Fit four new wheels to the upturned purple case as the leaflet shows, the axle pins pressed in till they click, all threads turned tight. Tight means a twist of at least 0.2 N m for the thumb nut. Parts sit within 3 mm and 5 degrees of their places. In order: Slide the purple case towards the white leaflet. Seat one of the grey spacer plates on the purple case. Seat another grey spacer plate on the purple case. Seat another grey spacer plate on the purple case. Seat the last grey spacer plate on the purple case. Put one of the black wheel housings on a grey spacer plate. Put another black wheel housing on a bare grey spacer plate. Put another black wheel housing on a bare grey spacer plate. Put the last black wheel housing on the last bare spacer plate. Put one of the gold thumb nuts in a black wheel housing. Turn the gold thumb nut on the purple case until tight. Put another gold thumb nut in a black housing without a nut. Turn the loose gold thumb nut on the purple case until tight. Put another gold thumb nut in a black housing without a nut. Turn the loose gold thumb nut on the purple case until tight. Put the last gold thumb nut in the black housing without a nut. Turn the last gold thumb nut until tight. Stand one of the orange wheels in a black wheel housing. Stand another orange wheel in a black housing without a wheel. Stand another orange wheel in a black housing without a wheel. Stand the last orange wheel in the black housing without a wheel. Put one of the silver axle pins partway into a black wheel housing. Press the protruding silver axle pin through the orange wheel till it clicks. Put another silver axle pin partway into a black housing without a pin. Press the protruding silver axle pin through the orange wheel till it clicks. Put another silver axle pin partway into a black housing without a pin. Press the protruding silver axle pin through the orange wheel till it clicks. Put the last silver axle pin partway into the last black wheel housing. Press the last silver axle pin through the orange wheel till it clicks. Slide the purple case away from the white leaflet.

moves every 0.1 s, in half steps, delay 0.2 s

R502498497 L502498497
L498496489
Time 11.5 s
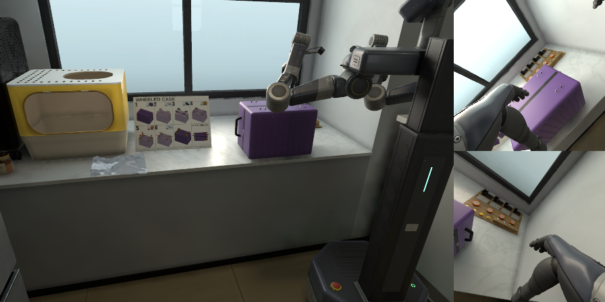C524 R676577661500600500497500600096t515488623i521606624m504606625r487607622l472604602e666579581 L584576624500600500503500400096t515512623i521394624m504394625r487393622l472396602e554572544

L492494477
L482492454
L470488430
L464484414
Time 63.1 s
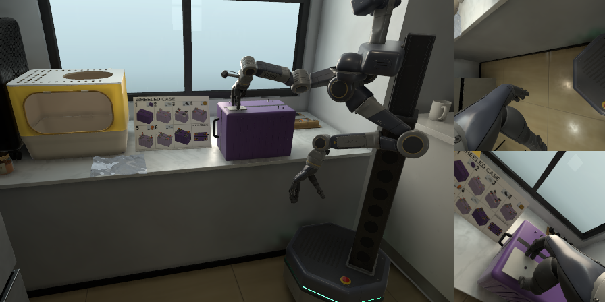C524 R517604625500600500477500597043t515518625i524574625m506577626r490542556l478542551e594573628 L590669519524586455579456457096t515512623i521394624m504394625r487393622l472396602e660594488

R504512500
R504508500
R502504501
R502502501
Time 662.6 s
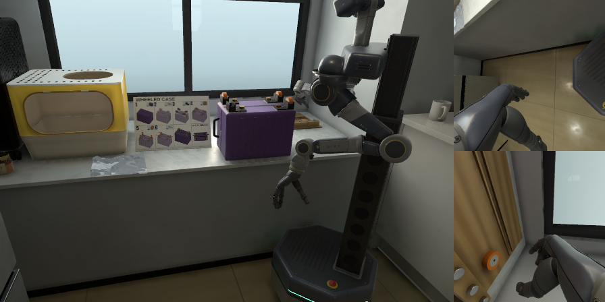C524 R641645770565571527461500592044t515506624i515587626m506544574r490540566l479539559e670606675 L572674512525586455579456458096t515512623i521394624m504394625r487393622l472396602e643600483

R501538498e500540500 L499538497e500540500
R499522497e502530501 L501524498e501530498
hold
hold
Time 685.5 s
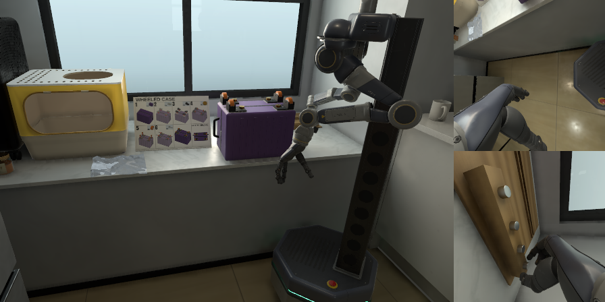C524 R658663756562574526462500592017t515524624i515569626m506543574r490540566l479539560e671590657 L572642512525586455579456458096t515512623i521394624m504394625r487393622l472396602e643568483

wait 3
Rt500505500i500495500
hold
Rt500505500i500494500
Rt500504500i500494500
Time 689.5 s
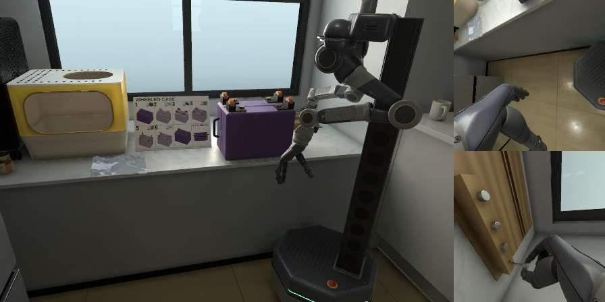C524 R657652756561575526461500592005t515532624i516559626m507544570r490541562l479540556e676589656 L572642512525586455579456458096t515512623i521394624m504394625r487393622l472396602e643568483

R428472465482476503500e513492501
R408464451475466503500e515488507
R402460437470462503500e514484511
R404458427469460500500t500503499i500496499e514480516
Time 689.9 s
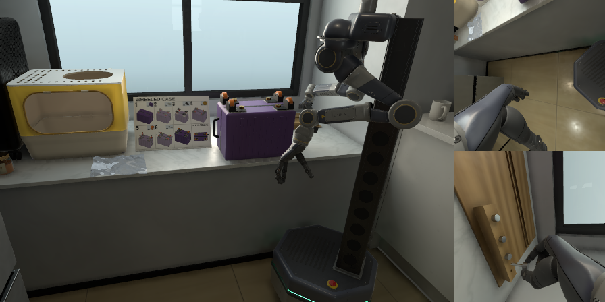C524 R643647750555579526445510583004t515532624i516559626m507544569r490541561l478540555e678588656 L572642512525586455579456458096t515512623i521394624m504394625r487393622l472396602e643568483

R412458418469460497500t500502500i500497499r500500501e511480521
R422458410467460496500m500500501l501500501e508480521
R430458403468458494500i500498499m500500502r500500502e504478521
R441458398469458490500t500502499l500500502e501478522
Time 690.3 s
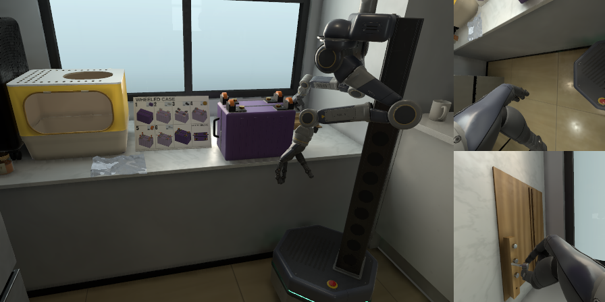C524 R623638732549584523424528559005t515531625i516559626m507544569r490541561l478540555e680584660 L572642512525586455579456458096t515512623i521394624m504394625r487393622l472396602e643568483

R452458391470458488500m499500502r500500502e499480525
R463458385469456486500e496480526
R475456381469456481500t501506499i501495499e492478528
R486456381470456479500t501510498i501491498m500500498r500500498l501500499
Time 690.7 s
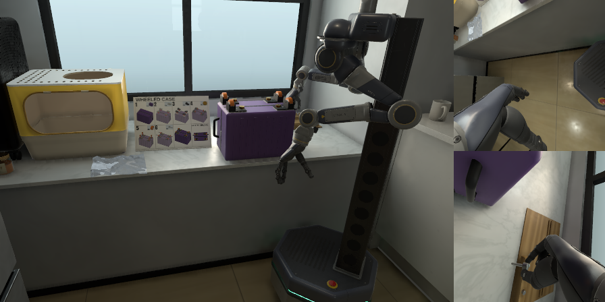C524 R612630709549585521413544524005t515531624i516559626m506543571r490541564l478540557e681579664 L572642512525586455579456458096t515512623i521394624m504394625r487393622l472396602e643568483

R498456381472456476500t501514496i502487496m500500497r500500497l501501498
R511456382475454473500t501510497i502489496
R520454383476452471500t500507498i501492497m500500497r500500497l501501498e479466539
R529454389478452470500t500505499i501494498m500500497l500500498e478432559
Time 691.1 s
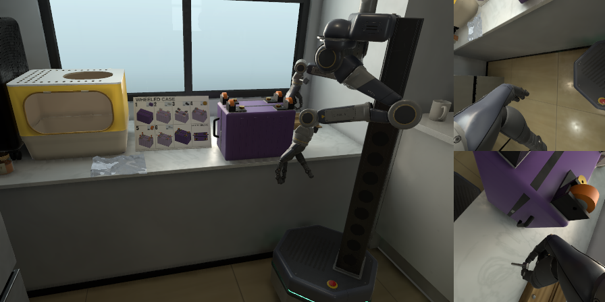C524 R612620683556580522421559484003t515533624i516558626m506544569r490541561l479540556e678575670 L572642512525586455579456458096t515512623i521394624m504394625r487393622l472396602e643568483

R536456395480454467500t500504499i500496499r500501498l500500498e464404574
R542456401484454464500t500503499i500497499r500501500e443396573
R542456409489454465500m500500502r500500501l500500501e423400563
R544458417491456464500t500502499i500498499m500500503r500500502l501499502e403404551
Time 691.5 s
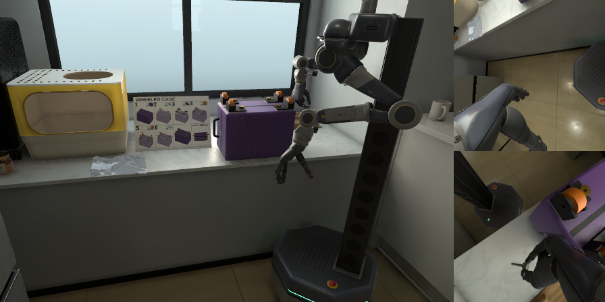C524 R619610661563569534449571451005t515532624i516559626m506544566r490541559l478541553e670557684 L572642512525586455579456458096t515512623i521394624m504394625r487393622l472396602e643568483

R545458422494456464500m500500503r500500503l501499503e382414535
R541458429499456464500t501506499i501495499r500500502e363424521
R537460436500458465500t501510498i501491498m500500499r500500499l500500499e352440500
R530468451502466471500t501514496i502486495m500500497r500500497e368452485
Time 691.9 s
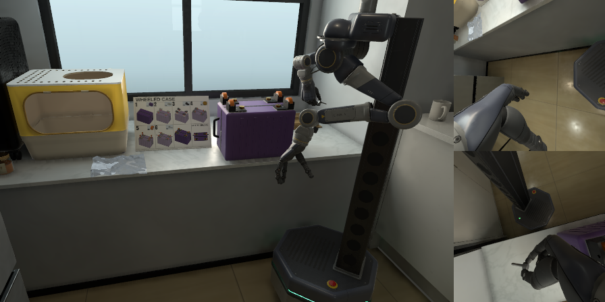C524 R629601645564554555489577437005t515532624i516559626m506544570r490541562l479540556e645539692 L572643512525586455579456458096t515512623i521394624m504394625r487393622l472396602e643568483

R520478468503476480500t501511497i502488496l500501498e400462479
R510488483502486489500t501507498i502491497m500500497r500501497l501501498e441476482
R504494493t501504499i501495499e478488494
Rt500503499i500496499r500501499l500500499
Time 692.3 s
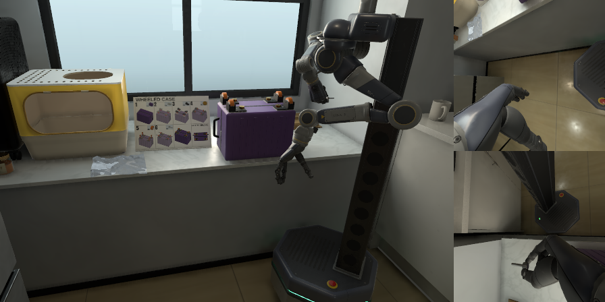C524 R633595638559543568514578439003t515533624i516558626m506544566r490541559l479540554e623531688 L572643512525586456579456458096t515512623i521394624m504394625r487393622l472396602e643568483

Ri500496499m500500501r500500501l500500501
Rt500502500i500497499m500500503r500499502
Rm500500504r500499503l500499502
Ri500498499r500499503l500499502
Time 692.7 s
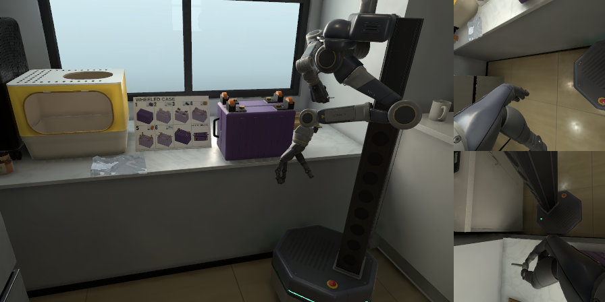C524 R633595638560543568514578439005t515532624i516559626m506544567r490541559l479541554e623530688 L572642512525586455579456458096t515512623i521394624m504394625r487393622l472396602e643568483

R502500497t500502499m500500503l500499503
Rr500500502
Rm500500502r500500502
R503500499t501504499i501497499
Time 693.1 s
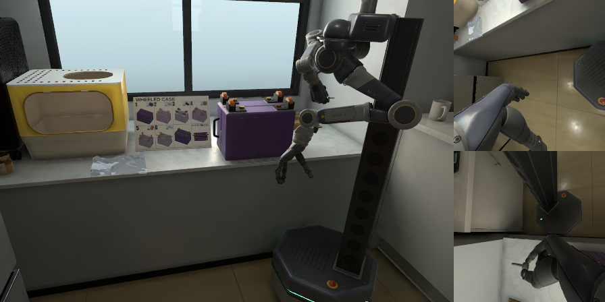C524 R633595638560543568514578439005t515531624i516559626m506544571r490541563l478539557e623531688 L572642512525586456579456458096t515512623i521394624m504394625r487393622l472396602e643568483

Rt501505499i501495499m500500499r500500499
Rt501506499m500500498l501501499
Ri500494499m500500497r500501498l501501498 B504504500
Rt500504499i500495498r500501498 B510510500
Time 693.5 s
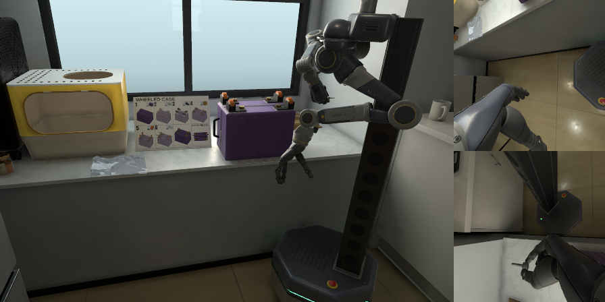C524 R633595638560543568514578439004t516532624i516559626m506544570r490541563l478540557e623531688 L572642512525586456579456458096t515512623i521394624m504394625r487393622l472396602e643568483

R497500498 B517517500
Rl500500499 B524523499
B530530499
B535535499
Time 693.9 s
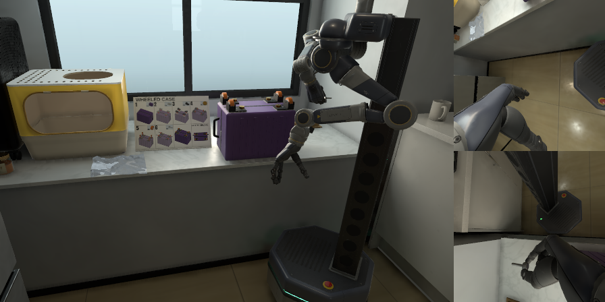C524 R625595636560543568514578439005t515532624i516559625m506544569r490541561l479540555e614531686 L564642510524586455579456458096t515512623i521394624m504394625r487393622l472396602e634568480

B540540500
B544543499
B546546499
B548547499
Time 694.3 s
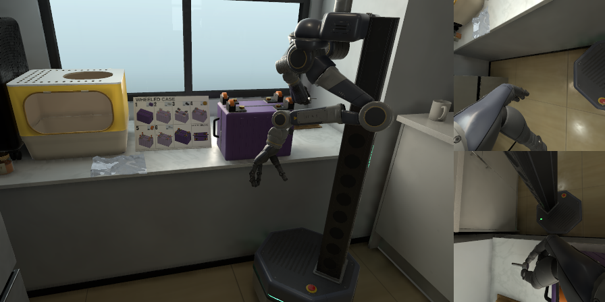C524 R602595630560543568514578439005t515532624i516559625m506544569r490541561l479540555e591531680 L540642504524586455579456458096t515512623i521394624m504394625r487393622l472396602e610568474

B549548499
B548547499
B546546499
B543543499
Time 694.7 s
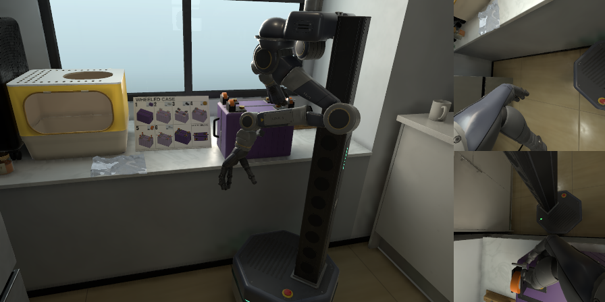C524 R572595622560543568514578439005t515532624i516559625m506544569r490541561l479540555e562531673 L510643497524586455579456458096t515512623i521394624m504394625r487393622l472396602e581568467

B540540499
B536535500
B531530500
B524524499
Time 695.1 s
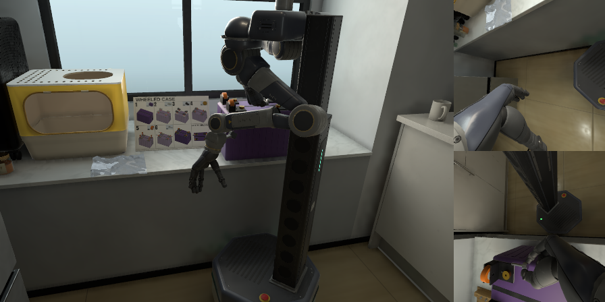C524 R548595616560543567514578439005t515532624i516559625m506544569r490541561l479540555e538531667 L486643491524586455579456457096t515512623i521394624m504394625r487393622l472396602e557568461

B517518499
B511510500
hold
hold
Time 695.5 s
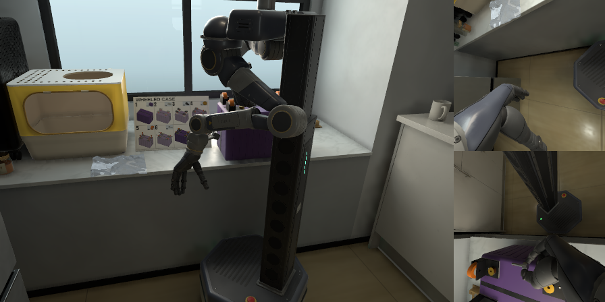C524 R537595613560542567514578439005t515532624i516559625m506544569r490541561l479540555e527531664 L475643488525586455579456457096t515512623i521394624m504394625r487393622l472396602e546567458

hold
hold
hold
hold
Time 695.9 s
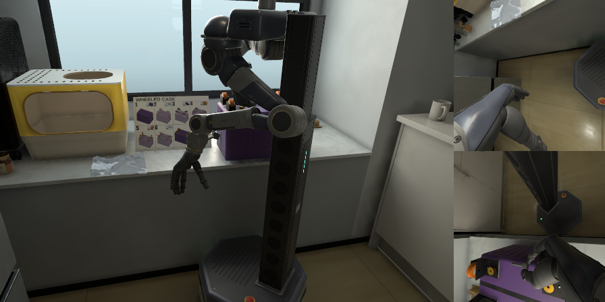C524 R538595614560543567513578438005t515532624i516559625m506544569r490541561l479540555e527531664 L475642489524586455579456457096t515512623i521394624m504394625r487393622l472396602e546568458

hold
hold
R503498499
R496488500
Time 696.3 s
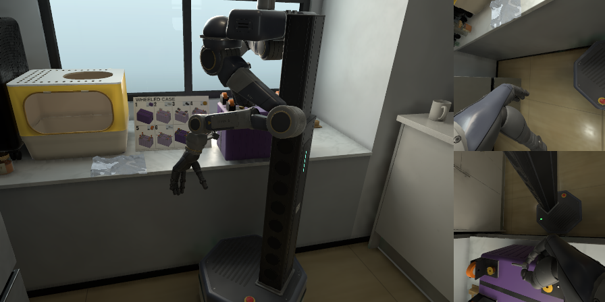C524 R537595614560543567514578439005t515532624i516559625m506544569r490541561l479540555e527531664 L475643488524586455579456457096t515512623i521394624m504394625r487393622l472396602e546568458

R484478500
R463466503e479454488
R441458504e472442485
R422464505e462444477
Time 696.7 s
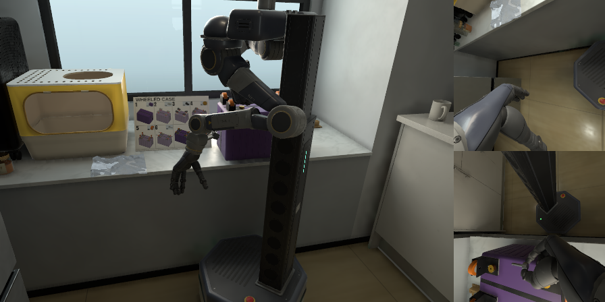C524 R533591614560543567513578439005t515532624i516559625m506544569r490541561l479540555e525526663 L475642489524586455579456457096t515512623i521394624m504394625r487393622l472396602e546568458

R410478506t500506498e454454472
R403492507i500496499m500500499e449480472
R402504508e452506476
R406518509502502501500t501506499i501494499r499500499e449516472
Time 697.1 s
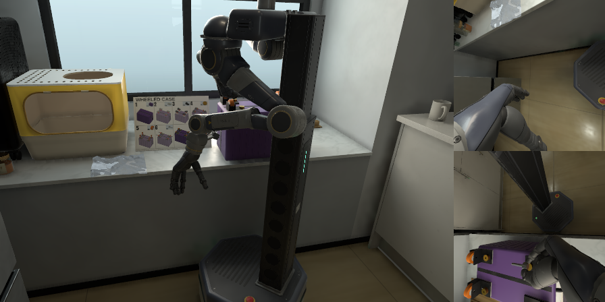C524 R511586616561543567513578438004t515533624i516559626m506544568r490541561l479540555e516517658 L475643488524586455579456457096t515512623i521394624m504394625r487393622l472396602e546568458

R414532507t501507498i502491497m500500498r499500498l500500499
R429546506t501508498i502490497m500500497r500501497l500501498
R443556505i501492497
R469556505m500501498r500501498l500501498
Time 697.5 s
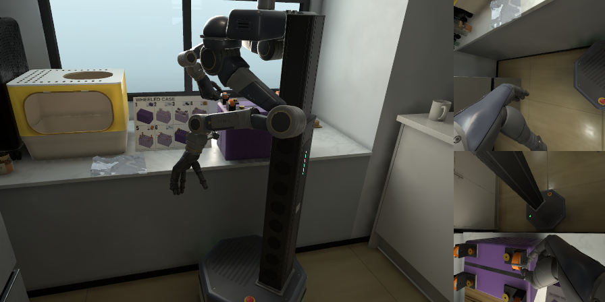C524 R494592617561543566513578439004t515532624i516558626m507544566r490542559l478541554e506523652 L475643488524586455579456457096t515512623i521394624m504394625r487393622l472396602e546568458

R492548505m500501498e490526494
R511530504e500508500
R521512503t501510497i502491497r500501499l500500499e509502508
R521502503m500500499e511500509
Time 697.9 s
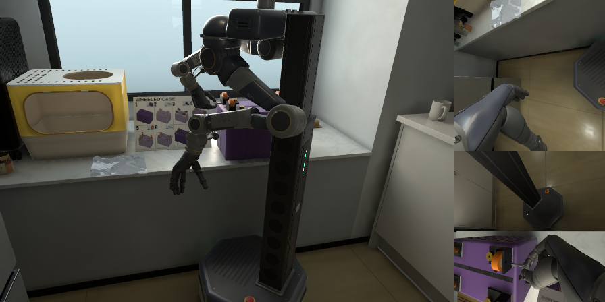C524 R491602618561542567513578439004t515533624i516559625m507545564r490542557l478542552e502528650 L475643488524586455579456457096t515512623i521394624m504394625r487393622l472396602e546568458

R514498504t501506499i501495499
Rt500505499m500499501r500499501l501500501
Rm500499502r500499502l501499502
Rt500504499m500499503
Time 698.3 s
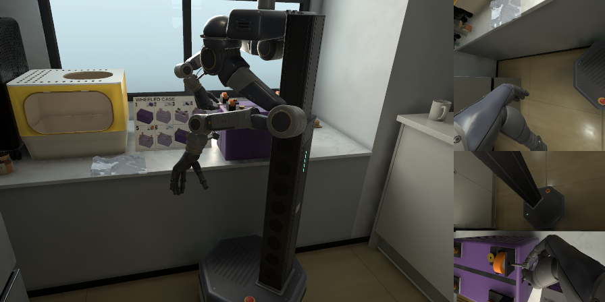C524 R494602619561543567513578439004t515533624i516560626m507545563r490543557l478542551e504528652 L475643488524586455579456457096t515512623i521394624m504394625r487393622l472396602e546568458

Rt501504499m500500503r500499502l500499502
hold
Ri500495499m500500502
Rt500503499i500496499r500500501l501500501
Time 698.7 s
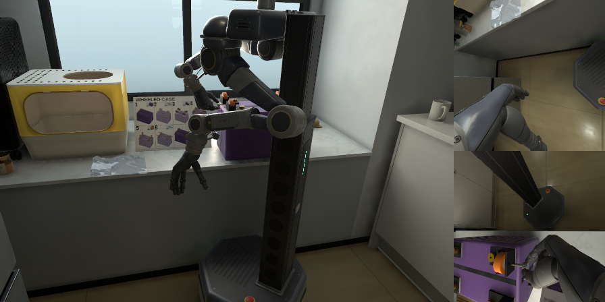C524 R494602619561543567513578439004t516533624i516559626m507544567r490541559l478540554e504528652 L475643488524586455579456457096t515512623i521394624m504394625r487393622l472396602e546568458

Rt500502499m500500502r500500502
Ri500497499m500500502l501500502
Rt500502500m500500502r500499502
Rt500504499i500496499
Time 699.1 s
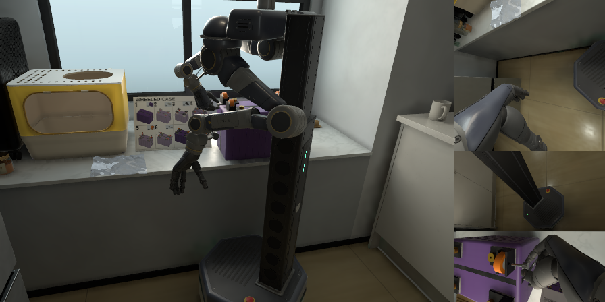C524 R494602619561543567513578439005t515532624i516559626m507544569r490541561l479540555e504528652 L475643488524586455579456457096t515512623i521394624m504394625r487393622l472396602e546568458

R504498500t500505499i501495499
Rm500500499r500500499
Rl500500499
Rt500503500i500496499
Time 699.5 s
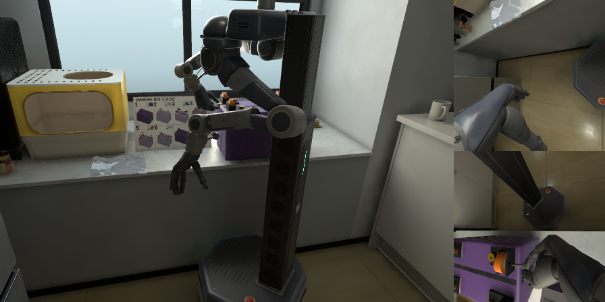C524 R494602619561543567513578439004t515532624i516559626m507544570r490541562l479540556e505528652 L475643488524586455579456457096t515512623i521394624m504394625r487393622l472396602e546568458

Ri500497499
R502500501500504500500t500502500m500500501r500500501l500499501
R502500501500510500500i500498499m500500502r500500502l500499502
R502500501500512500500
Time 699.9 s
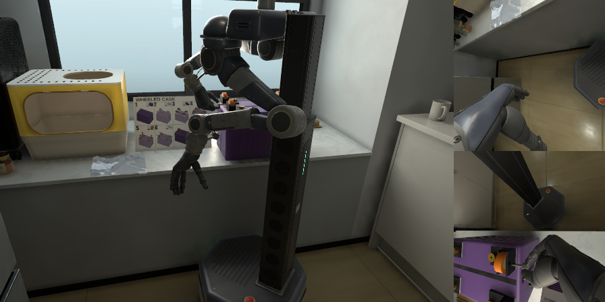C524 R494602619562543566511578439005t515531625i516559626m507544570r490540562l479540556e505528652 L475643488524586455579456457096t515512623i521394624m504394625r487393622l472396602e546568458

R502500501t500502499m499500502r500500502
Rl500500501
hold
Rm500500501
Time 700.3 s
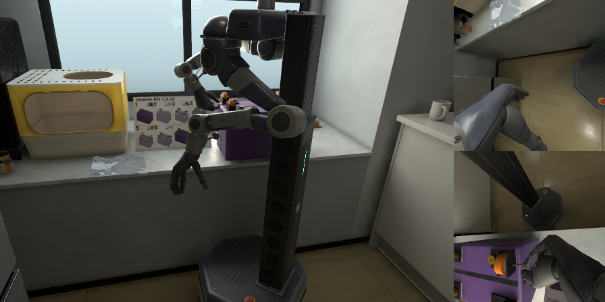C524 R494602620565543563509578438005t515531625i516559626m506544572r491540564l479539557e506529653 L475643488524586455579456457096t515512623i521394624m504394625r487393622l472396602e546568458

Rt501504499i501496499
Rt501506499i501495499m500500499r499500499l501500499
Rm500500497r499501498l501501498
Rt500505499
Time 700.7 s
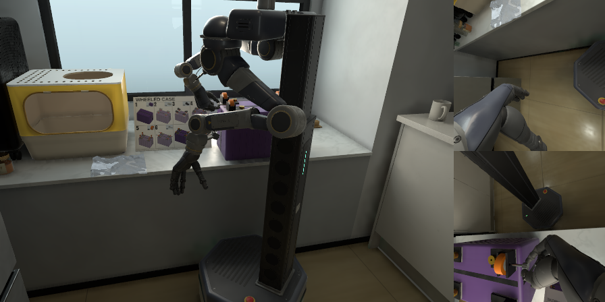C524 R494602620565543563509578438005t515532624i516559626m506544572r490540564l479539558e506529653 L475643488524586455579456457096t515512623i521394624m504394625r487393622l472396602e546568458

R504500500499500497500t500503499r500500498
R507500500500500496500i500496499r500500499
R507500500500500496500t500502499i500497499
R507500500m500500501r500500501l500499501
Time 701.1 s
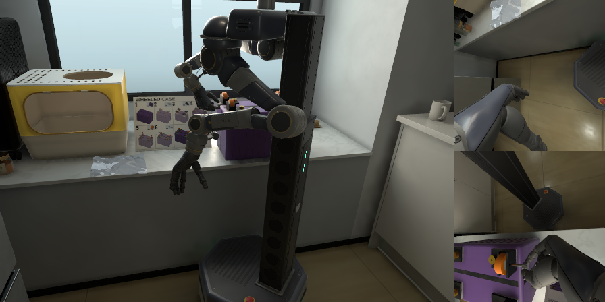C524 R495602620566541563510578438005t515532624i516559626m506544570r490541562l479540556e506529653 L475643488524586455579456457096t515512623i521394624m504394625r487393622l472396602e546568458

Ri500498499
R504498500t500502500m500500502r500500502
R504498500t501505499i501496499m500500501r500500501
R504500500t501506499i501495499m500500499r500500499
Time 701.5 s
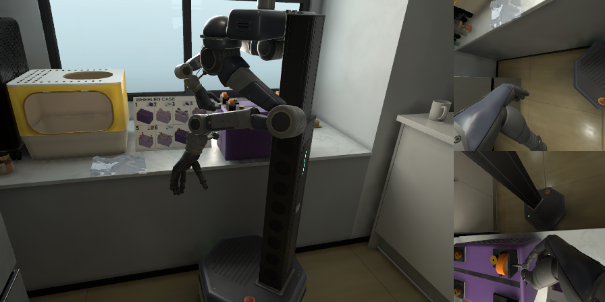C524 R495602620566541563511578438005t515531624i516559626m506544571r490541563l479539557e506529653 L475643488524586455579456457096t515512623i521394624m504394625r487393622l472396602e546568458

R505500499m500500498l500501499
R507498500t500505499m500500498r500500498
Rt500504499l500501499
Rt500503499i500496499
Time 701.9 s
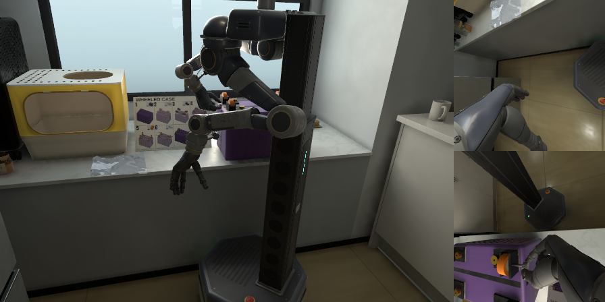C524 R496602620566541563511578438004t515532624i516559626m506544569r490541562l478540556e506529653 L475643488524586455579456457096t515512623i521394624m504394625r487393622l472396602e546568458

Rl501500500
Rt500502499i500497499m500500501r500500501
Rl501499501
R503500499t500502500i500498499m500500502r500500502
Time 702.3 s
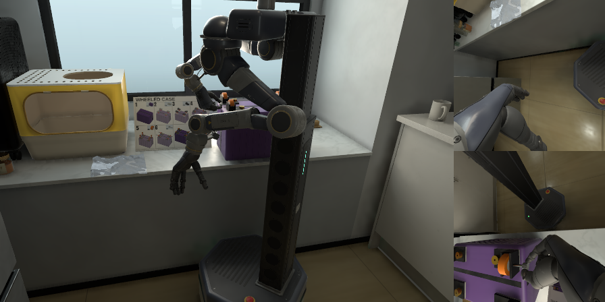C524 R496602620566541563511578438005t515532624i516559626m506544569r490541562l479540556e506529653 L475643488524586455579456457096t515512623i521394624m504394625r487393622l472396602e546568458

R504500500t500503500i500497499l500500501
R509500501t501506499i501495499
R511500502m500500499r500500499l500500499
R508500502t501504499i501496499m500500498
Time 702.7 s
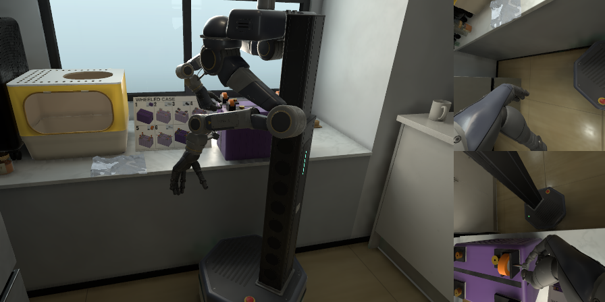C524 R497602620566541563511578438005t515532625i516559626m506544571r490541563l479540557e507529654 L475643488524586455579456457096t515512623i521394624m504394625r487393622l472396602e546568458

R506498501t500503499
R505498499t500502499i500497499m500499500
Rr500500501l500500501
R503500499i500498499m500500502
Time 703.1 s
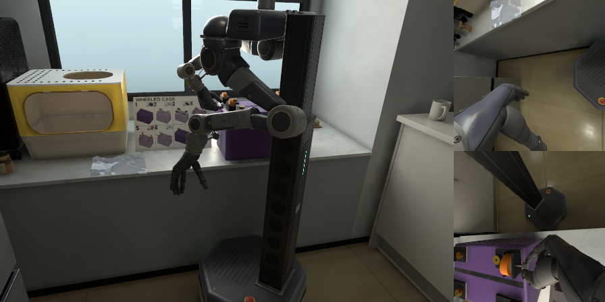C524 R498602620566541563511578438005t515531624i516559626m506544570r490540562l479539556e508529654 L475643488524586455579456457096t515512623i521394624m504394625r487393622l472396602e546568458

Rt500502500
Rt500504499i500497499
Rt500502500i500498500
Rt501500500i500500501m500500499
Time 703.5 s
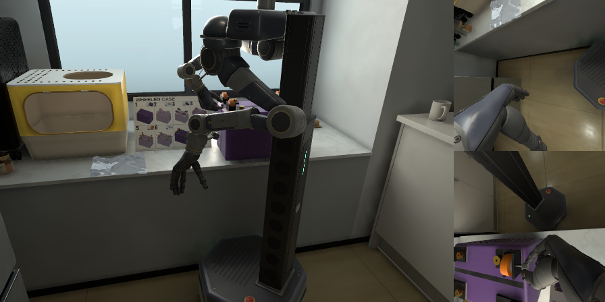C524 R498602620566541563511578438005t515531624i516559626m506544572r490540563l478539557e508529654 L475643488524586455579456457096t515512623i521394624m504394625r487393622l472396602e546568458

R503498499501500498500t500498500i500501500
Rt500497500i500502500
R501500498t500496500i499504499
R498498496499500502500t500493500i499510499m500499501
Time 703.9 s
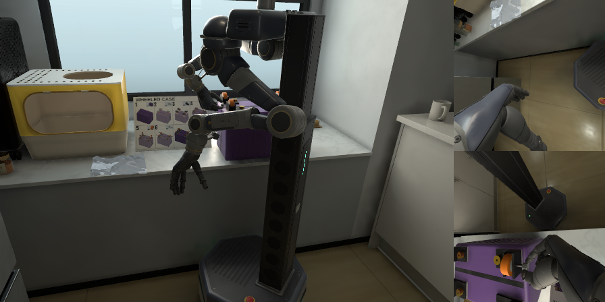C524 R498602620567540563512578438007t515530624i516560626m506544571r490540563l478539557e507529654 L475643488524586455579456457096t515512623i521394624m504394625r487393622l472396602e546568458

R488496493t500496500m500500502r500500502l500500501
R478494487i500506500m500500502l500500502
R474494485i500501500m500500502r500500502
R478494487l501500501e478498482
